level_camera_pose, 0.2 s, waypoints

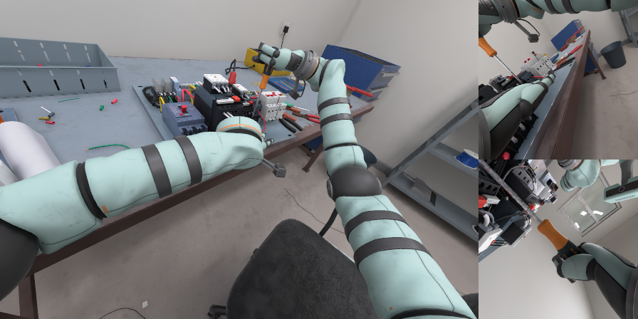R 57 75 490, -84 -7 53, -52 -16 -84, 0, tips 31 65 77, 15 33 53, 5 34 54. L 117 307 355, 25 94 23, -21 28 -94, 25, tips 47 -87 63, 22 -121 81, 3 -129 86. Base. Head -28 15. Camera 314, 16 66 74, 97 -24 0
R514519373416493553448484416000t500500500i500500500m500500500 L529577339525594523479528406025t500500500i500500500m500500500 B500500500 E500500

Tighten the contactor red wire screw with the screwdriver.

R514519373416494553448484416000t498504496i501505494m501504495 Lt501500500 E500501
